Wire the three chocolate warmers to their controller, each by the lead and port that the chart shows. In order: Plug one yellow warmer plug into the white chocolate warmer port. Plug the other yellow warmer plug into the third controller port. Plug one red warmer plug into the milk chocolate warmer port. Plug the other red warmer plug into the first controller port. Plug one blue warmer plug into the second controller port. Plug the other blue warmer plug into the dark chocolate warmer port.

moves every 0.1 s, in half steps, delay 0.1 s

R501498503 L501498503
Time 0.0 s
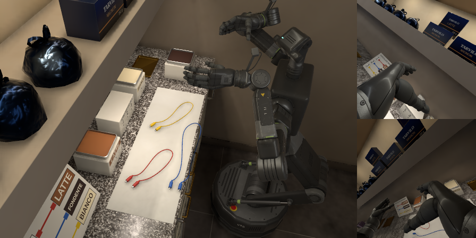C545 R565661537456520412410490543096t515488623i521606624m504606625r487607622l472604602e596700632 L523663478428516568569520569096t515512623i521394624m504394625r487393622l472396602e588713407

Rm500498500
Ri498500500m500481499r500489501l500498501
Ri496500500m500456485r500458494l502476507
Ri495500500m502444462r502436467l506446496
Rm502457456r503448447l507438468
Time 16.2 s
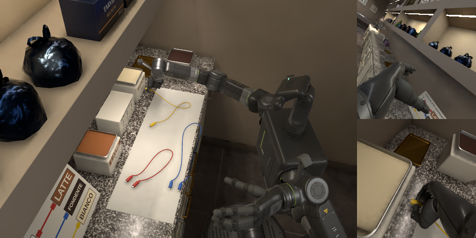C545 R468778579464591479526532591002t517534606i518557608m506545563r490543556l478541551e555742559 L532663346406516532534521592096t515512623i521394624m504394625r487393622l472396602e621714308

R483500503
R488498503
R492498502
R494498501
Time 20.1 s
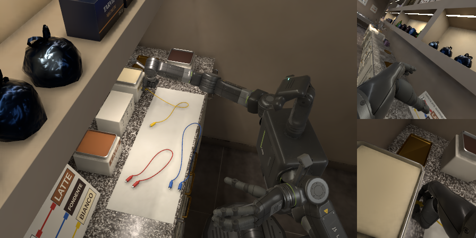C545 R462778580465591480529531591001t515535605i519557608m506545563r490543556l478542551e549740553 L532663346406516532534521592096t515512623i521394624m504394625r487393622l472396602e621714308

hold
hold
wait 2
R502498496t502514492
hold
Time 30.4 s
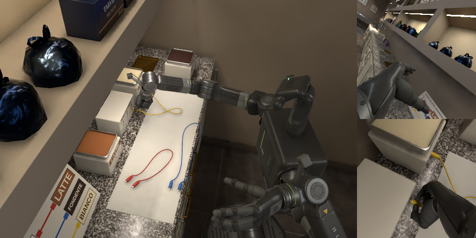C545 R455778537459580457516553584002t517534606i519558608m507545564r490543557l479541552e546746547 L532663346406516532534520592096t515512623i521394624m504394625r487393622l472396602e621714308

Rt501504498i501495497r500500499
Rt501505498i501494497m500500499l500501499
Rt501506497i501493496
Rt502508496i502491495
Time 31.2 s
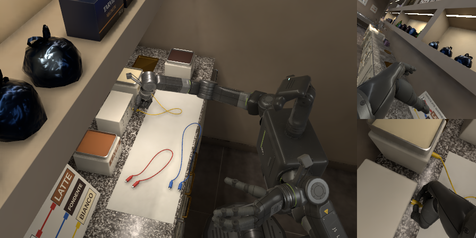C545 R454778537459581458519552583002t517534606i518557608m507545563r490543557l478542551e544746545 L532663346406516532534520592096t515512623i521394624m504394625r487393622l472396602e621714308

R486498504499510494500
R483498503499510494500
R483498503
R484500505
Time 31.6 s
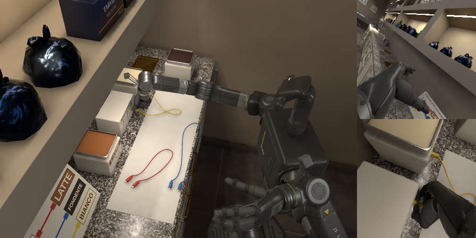C545 R453778537460582460526552581001t516535606i518558608m507545563r490543557l478542551e541743541 L533663346406516532534520592096t515512623i521394624m504394625r487393622l472396602e621714308

hold
R486500504
hold
hold
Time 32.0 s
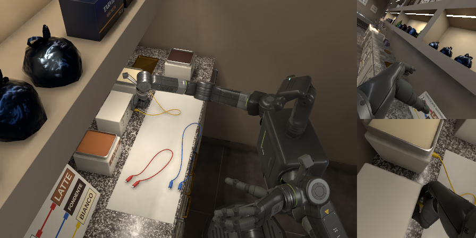C545 R452778537460583460527552581001t515535606i518558608m507545563r490543557l478542551e541743541 L532663346406516532534520592096t515512623i521394624m504394625r487393622l472396602e621714308

R494500501
hold
hold
R497500502499496503500
R499500503500490507500
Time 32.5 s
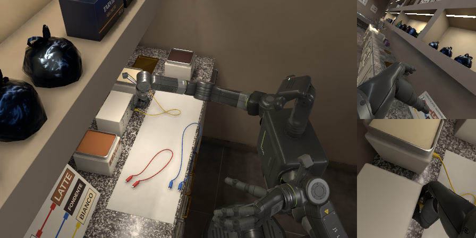C545 R452778537459582460525552582001t516535606i518558608m507545563r490543557l478542551e541743541 L532663346406516532534520592096t515512623i521394624m504394625r487393622l472396602e621714308

R501502502501488509500
R504502502502488508500
R503500501500492504500
Rt504513494i503486491r500501499
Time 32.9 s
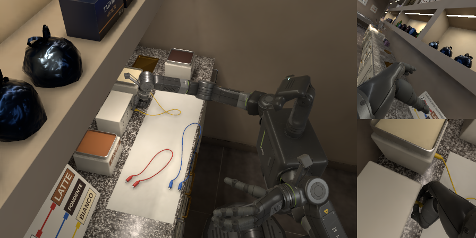C545 R452778537458581458517552583001t517535606i518557608m507545563r490543557l478542551e544746545 L532663346406516532534520592096t515512623i521394624m504394625r487393622l472396602e621714308

Rt504508496i502490494m500501499
Rt503506497i501492495
hold
R503500501
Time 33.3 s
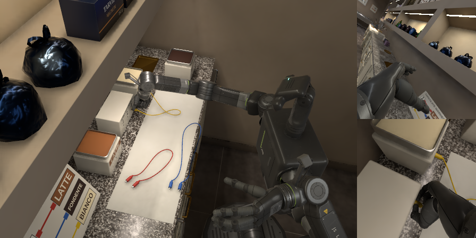C545 R452778537458580457517553583002t518534606i518557608m507546562r490543556l478542551e544746545 L532663346406516532534520592096t515512623i521394624m504394625r487393622l472396602e621714308

R507500500
hold
Rt502508497
R504498500t501509496i502491495
Rt501511495i502489494
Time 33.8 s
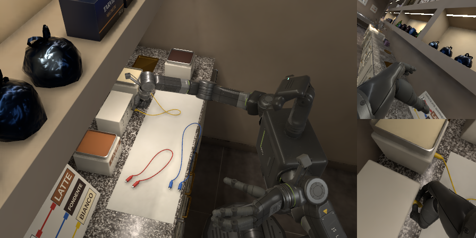C545 R453778537458580457517553583002t520534606i518557608m507546562r490543556l478542551e545746546 L532663346406516532534520592096t515512623i521394624m504394625r487393622l472396602e621714308

Rt501513494i503488492
Rt501510495i502490494
R503498501t500503498i501497498
Rt500499500i500501500
R501498502t500498500i500502500
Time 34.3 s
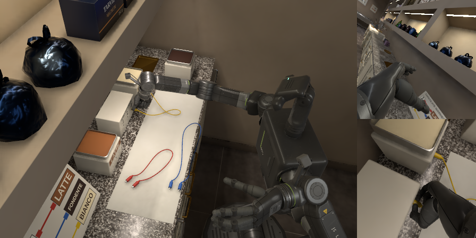C545 R453778537459580457517553583003t520534606i519557608m507546562r490543556l478542551e545746546 L532663346406516532534520592096t515512623i521394624m504394625r487393622l472396602e621714308

R504496502t500497500i499502500
R511484507t500497501i499502500
R527470510t499495500i499507500m500499502r500499501l500499501
R547458498503496501500i499507500m500498506r500500503l500500503e530494538
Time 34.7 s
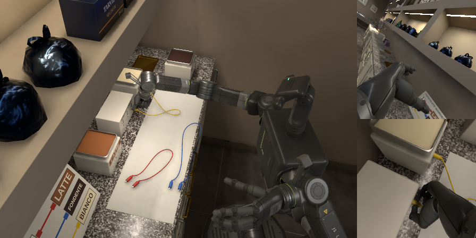C545 R455775538458580458517553583008t520530607i518561608m507545563r490543556l478542551e546746548 L532663346406516532534520592096t515512623i521394624m504394625r487393622l472396602e621714308

R562458475505490501500t498498500m500498507r500499505l501498505e534498542
R550472431509480504500m500499507r500497505l500499503e519506521
R527492391515470505500m500500506r500498505l500498505e495512491
R509504365519462505500r500499504l500499504e476512468
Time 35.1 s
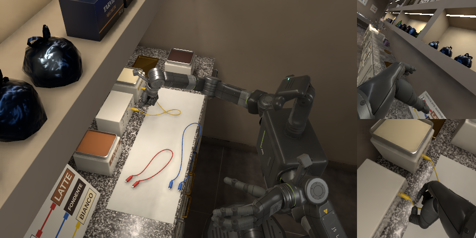C545 R464770530460582458508549587012t518527607i517566608m507543570r490541561l478540555e550746552 L532663346406516532534521592096t515512623i521394624m504394625r487393622l472396602e621714308

R502504362520460507500m500500503l501499503e468510458
R503502364518460508500r500500502l501500502e467508452
R505504367518462508500r500500502e464506447
R508504368518462508500e463502441
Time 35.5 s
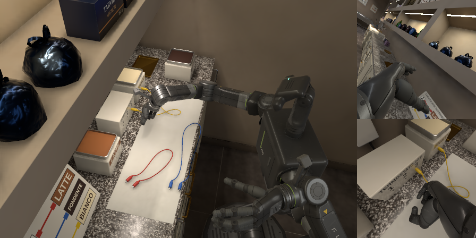C545 R466771499468586460478534591012t518528607i517566608m507543574r490541565l479539559e543748543 L532663346406516532534520592096t515512623i521394624m504394625r487393622l472396602e621713308

R507504366518462508500e462500436
R506502364518460508500e463496429
R504504365518460508500e464496424
R505504367518462508500e468494419
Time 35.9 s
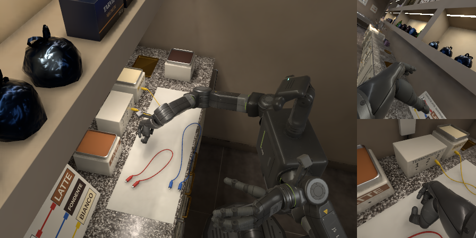C545 R467772475473589464456522587012t518528607i517566608m507543574r490541566l479539560e536748529 L532663346406516532534520592096t515512623i521394624m504394625r487393622l472396602e621713308

R506504369518462508500e471490415
R507508370519462509500e474490413
R506514380518464508500e482492418
R506528399516466507500
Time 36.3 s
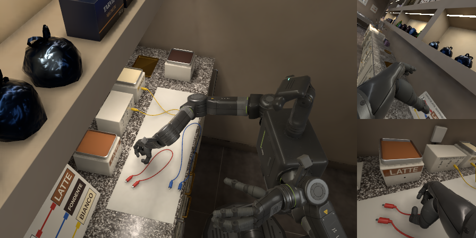C545 R468774449477593470433508574012t518528607i517566608m507543574r490541566l479539560e531746511 L532663346406516532534520592096t515512623i521394624m504394625r487393622l472396602e622713308

R505538423513472506500
R504532460508484505500
hold
hold
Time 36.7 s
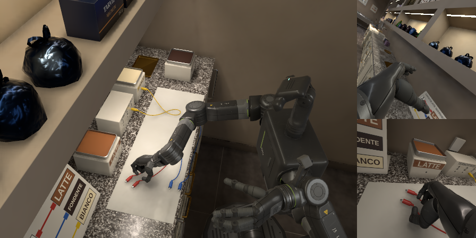C545 R469780436478594474422500563012t518528607i517566608m507543574r490541566l479539560e531748505 L532663346406516532534520592096t515512623i521394624m504394625r487393622l472396602e622713308

hold
R501498502
hold
R499500498
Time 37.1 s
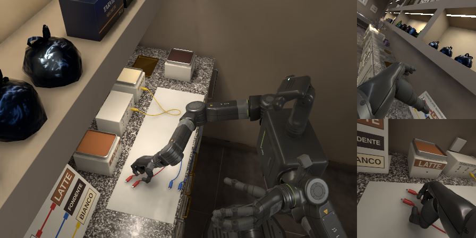C545 R469780436478594474422500563012t518528607i517566608m507543574r490541566l479539560e531748505 L532663346406516532534520592096t515512623i521394624m504394625r487393622l472396602e622713308

R495510487
R488520475499498498500
R486526476
R488526484
